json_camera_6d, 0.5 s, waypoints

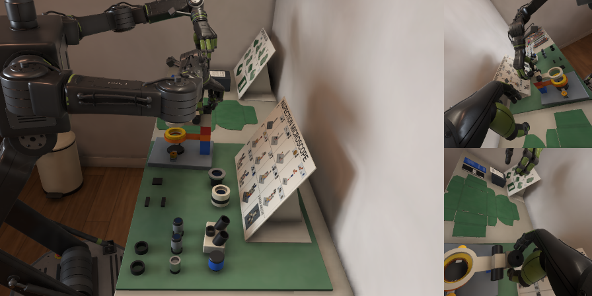R -54 -139 1255, -6 85 53, 54 -41 73, 43, tips 15 18 124, 24 76 125, 7 76 126, -10 41 66, -22 39 59. L -77 -350 1400, 1 92 39, -39 -36 85, 51, tips 15 -14 124, 24 -80 125, 6 -80 125, -10 -41 66, -21 -39 59. Base. Camera 778, 6 -84 -54
{"right": {"position": [-0.054, -0.139, 1.255], "rotation": [-0.836, -0.330, 0.438, 0.545, -0.413, 0.730], "gripper": 0.043, "thumb": [0.015, 0.018, 0.124], "index": [0.024, 0.076, 0.125], "middle": [0.007, 0.076, 0.126], "ring": [-0.010, 0.041, 0.066], "little": [-0.022, 0.039, 0.059]}, "left": {"position": [-0.077, -0.350, 1.400], "rotation": [-0.923, 0.158, -0.352, -0.385, -0.359, 0.850], "gripper": 0.051, "thumb": [0.015, -0.014, 0.124], "index": [0.024, -0.080, 0.125], "middle": [0.006, -0.080, 0.125], "ring": [-0.010, -0.041, 0.066], "little": [-0.021, -0.039, 0.059]}, "base": [0.000, 0.000, 0.000]}

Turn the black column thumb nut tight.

{"right": {"position": [-0.054, -0.141, 1.255], "rotation": [-0.972, 0.065, -0.224, -0.224, -0.531, 0.817], "gripper": 0.043, "thumb": [0.015, 0.018, 0.124], "index": [0.024, 0.075, 0.126], "middle": [0.007, 0.076, 0.126], "ring": [-0.010, 0.040, 0.066], "little": [-0.021, 0.039, 0.059]}, "left": {"position": [-0.077, -0.351, 1.399], "rotation": [-0.923, 0.158, -0.351, -0.385, -0.360, 0.850], "gripper": 0.051, "thumb": [0.015, -0.014, 0.124], "index": [0.024, -0.080, 0.125], "middle": [0.006, -0.079, 0.125], "ring": [-0.010, -0.041, 0.066], "little": [-0.021, -0.039, 0.059]}, "base": [0.000, 0.000, 0.000]}
